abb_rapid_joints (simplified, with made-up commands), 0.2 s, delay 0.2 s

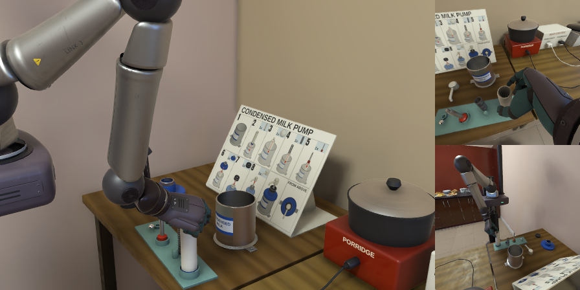R joints 44 61 9 132 146 55 -145, 422 -73 147, 33 52 -79, 84 -55 -1, 36, tips 15 11 124, 15 82 125, 6 43 75, -10 40 66, -22 39 60. Torso joints 855. Base. Camera -54 -857 644, 55 77 -33, 81 -58 0
MoveAbsJ [44.0,60.8,9.1,132.1,145.9,55.3,-145.3], v10, fine, tool0;
g_MoveTo 36.2;
Set_thumb [15.1,11.5,124.1];
Set_index [15.1,82.1,125.3];
Set_middle [6.2,43.3,74.7];
Set_ring [-10.1,40.2,66.3];
Set_little [-21.6,39.3,60.0];
Set_torso [855.2];
Set_base [0.0,0.0,0.0];

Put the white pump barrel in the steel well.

MoveAbsJ [43.9,60.9,9.1,132.1,146.0,55.3,-145.4], v10, fine, tool0;
g_MoveTo 17.2;
Set_thumb [15.1,24.5,124.1];
Set_index [15.1,69.1,125.3];
Set_middle [6.2,43.3,74.8];
Set_ring [-10.1,40.2,66.4];
Set_little [-21.3,39.4,60.1];
Set_base [-0.1,0.0,0.0];
